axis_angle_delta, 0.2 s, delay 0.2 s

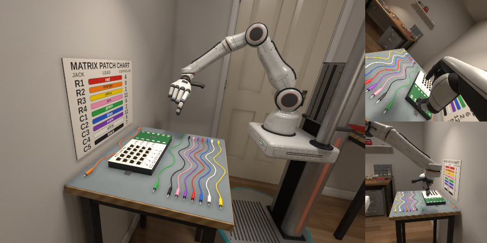R 614 4 158, 22 37 -90, -2 92 38, 46, tips 21 20 176, 21 113 178, 9 62 106, -14 57 94, -30 56 85. Base. Camera 587 861 413, 0 -94 -34, -100 -3 9

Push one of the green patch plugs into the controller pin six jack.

position: -0.5 -0.2 -2.3; rotation: -0.34 0.16 0.93 22.3; thumb: 0.0 0.0 0.0; index: 0.0 0.0 0.0; middle: 0.0 0.0 0.0; ring: 0.0 0.0 0.0; little: 0.1 0.0 -0.1
base: 0.0 0.0 0.0
